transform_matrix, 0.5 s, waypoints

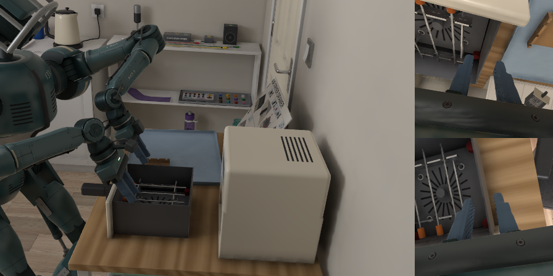R 517 -82 919, 45 20 -87, 40 -92 -1, 30. L 436 106 920, 47 19 -86, -40 92 -1, 30. Base. Camera 1090 -911 1587, -36 82 -44, 90 43 5
right matrix: 0.795 0.403 0.453 0.517 0.348 -0.915 0.205 -0.082 0.497 -0.005 -0.868 0.919; gripper: 0.030
left matrix: -0.789 -0.401 0.466 0.436 -0.351 0.916 0.195 0.106 -0.505 -0.010 -0.863 0.920; gripper: 0.030
base: 0.000 0.000 0.000

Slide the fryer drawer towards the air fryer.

right matrix: 0.783 0.416 0.462 0.528 0.355 -0.909 0.217 -0.077 0.510 -0.006 -0.860 0.874
left matrix: -0.785 -0.409 0.465 0.446 -0.358 0.912 0.198 0.116 -0.505 -0.011 -0.863 0.872
